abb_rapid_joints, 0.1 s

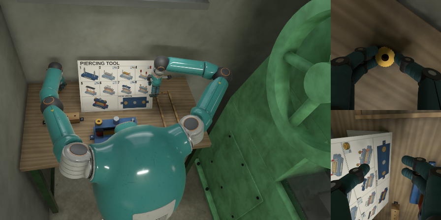R joints 95 77 -74 122 94 -83 -108, 419 -221 204, 20 1 -98, -97 11 -20, 54, tips 0 -36 146, 12 34 147, -12 35 147. L joints 81 29 -64 29 71 -70 127, 688 259 20, 25 8 -97, 34 -94 1, 25, tips 0 22 145, 12 -21 147, -12 -21 146. Torso joints 486. Base. Camera -430 243 1216, 52 -37 -77, -38 -91 18
T_ROB_R: MoveAbsJ [95.4,77.0,-73.7,121.7,94.1,-82.6,-107.5], vmax, fine, tool0;
T_ROB_R: g_MoveTo 53.8;
T_ROB_R: Set_thumb [0.0,-36.3,145.5];
T_ROB_R: Set_index [11.5,34.2,147.1];
T_ROB_R: Set_middle [-11.5,34.9,146.7];
T_ROB_L: MoveAbsJ [81.2,29.2,-64.3,28.9,71.4,-69.8,126.7], vmax, fine, tool0;
T_ROB_L: g_MoveTo 25.0;
T_ROB_L: Set_thumb [0.0,21.6,145.3];
T_ROB_L: Set_index [11.5,-20.5,146.8];
T_ROB_L: Set_middle [-11.5,-20.6,146.4];
Set_torso [485.7];
Set_base [0.0,0.0,0.0];

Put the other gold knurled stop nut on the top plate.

T_ROB_R: g_MoveTo 53.9;
T_ROB_R: Set_thumb [0.0,-35.6,145.9];
T_ROB_R: Set_index [11.5,34.5,147.2];
T_ROB_R: Set_middle [-11.5,35.4,147.0];
T_ROB_L: MoveAbsJ [81.5,30.2,-64.1,30.8,71.3,-70.8,127.5], vmax, fine, tool0;
T_ROB_L: g_MoveTo 9.6;
T_ROB_L: Set_thumb [0.0,9.3,141.1];
T_ROB_L: Set_index [11.5,-9.4,143.7];
T_ROB_L: Set_middle [-11.5,-11.5,143.4];
Set_base [0.0,-0.2,0.0];
